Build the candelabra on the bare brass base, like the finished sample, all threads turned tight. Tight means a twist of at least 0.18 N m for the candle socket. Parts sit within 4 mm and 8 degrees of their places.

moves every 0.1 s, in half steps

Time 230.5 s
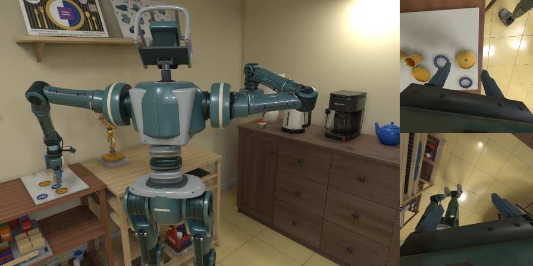C516 R562574573501600500599499485110e603545516 L316654568500600500543500410069e335539531

L497546499
L500522500
L500508500
hold
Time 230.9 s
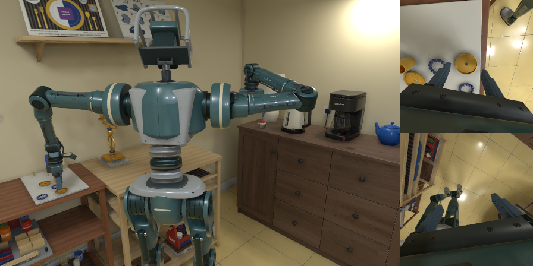C516 R562575573501600500599499485110e603545516 L316663568500600500543500410069e335544535

hold
hold
hold
L503498501
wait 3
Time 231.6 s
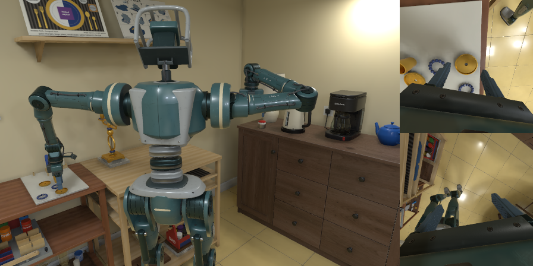C516 R562575573501600500599499485110e603545516 L316663568500600500543500410069e335543535

L500520500
L501536502
L501540502
L500532500
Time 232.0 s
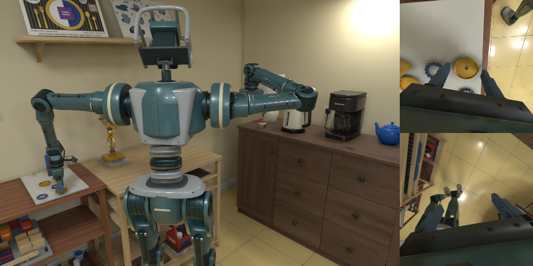C516 R562575573501600500599499485110e603545516 L316669568500600500543500410069e335547538

L499518498
L500506500
hold
hold
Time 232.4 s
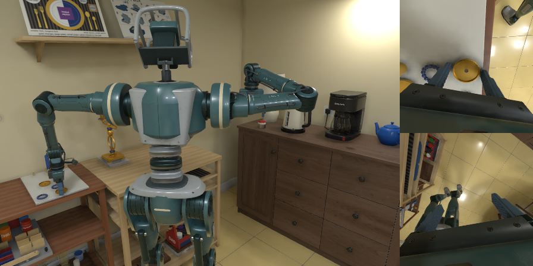C516 R562575573501600500599499485110e603545516 L316671568500600500543500410069e335549540

L500500500500500500477
hold
hold
hold
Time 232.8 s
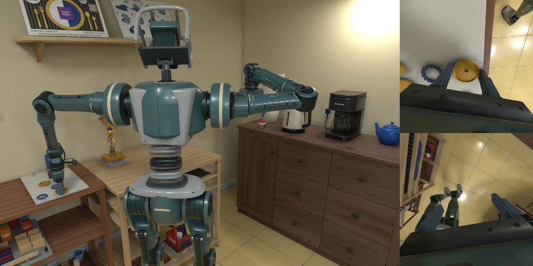C516 R562575573501600500599499485110e603545516 L316671568500600500543500410058e335549540

L500496500
L500478500
L500454500
L500426500e501450450
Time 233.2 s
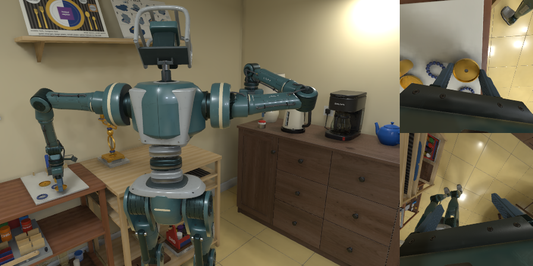C516 R562574573501600500599499485110e603545516 L316665568500600500543500410058e334546537

L500404500
L503390501500496500500
L504386500500492500500
L512390501500482500500
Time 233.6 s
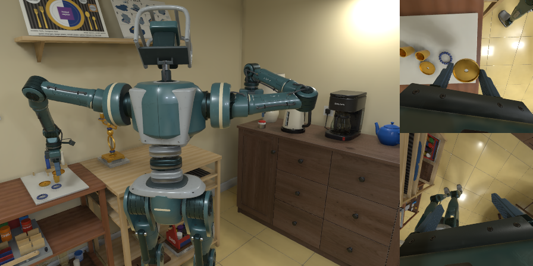C516 R562575573501600500599499485110e603545516 L317644568499600500545500411058e337532524

L516396501499472498500
L519410501499464498500
L522426502500462500500
L522440502500462500500
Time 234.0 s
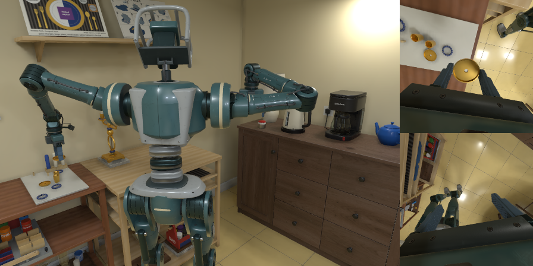C516 R562575573501600500599499485110e603545516 L321625569499600500565500424058e342520516

L522446502500460500500e518472479
L521452501499460498500
L521454501502462499500
L521456501500462500500
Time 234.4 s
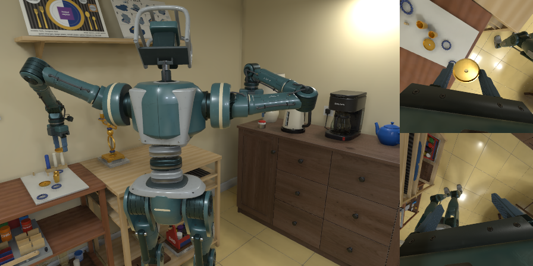C516 R562574573501600500599499485110e603545516 L326613569500600500586500449058e346514512

L522456502500462500500
L522456502500462500500
L522456502502460499500
L523456501499460498500
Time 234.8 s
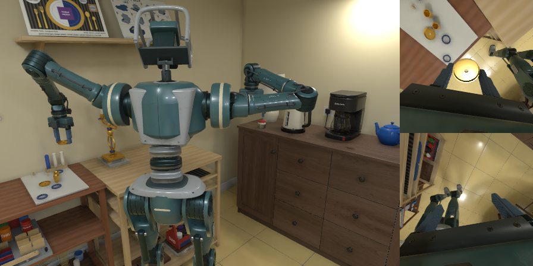C516 R562574573501600500599499485110e603545516 L330603569500600500597500476058e351508510

L521456501499462498500
L521456501500462500500
L521456501500462500500
L522458502500464500500e519486485
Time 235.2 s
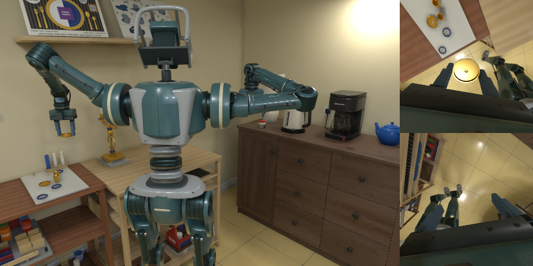C516 R562575573501600500599499485110e603545516 L335594570500600500600500504058e356501509

L520462503500466500500e511498478
L514470502500472500500e505504479
L509480500500482500500e502504486
L504490500500492500500
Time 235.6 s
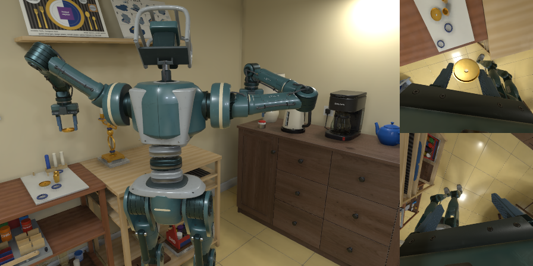C516 R562574573501600500599499485110e603545516 L338588570500600500598500521058e358501505

hold
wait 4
L497500499
hold
hold
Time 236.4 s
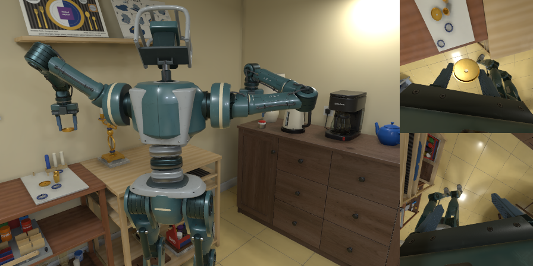C516 R562575573501600500599499485110e603545516 L337588570500600500598500522058e358501505

hold
B502499498
B508498492
B517495484
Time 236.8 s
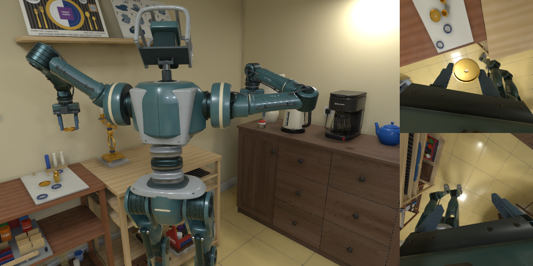C516 R563574573501600500599499483110e603545516 L339588573500600500598500520058e358501507

B527493475
B535490466
B542488459
B549485452
